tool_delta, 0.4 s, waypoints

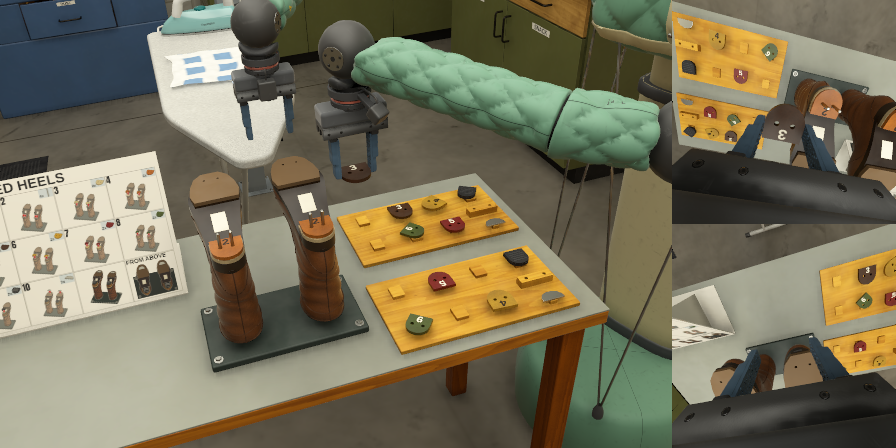R -167 568 1162, -1 100 -1, 96 1 27, 68. L -6 567 992, 1 100 0, -96 1 -29, 52. Base. Camera 886, -4 57 82, 100 7 0

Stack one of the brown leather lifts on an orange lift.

R540594529498500499500 L503576483499500499490 B500500500
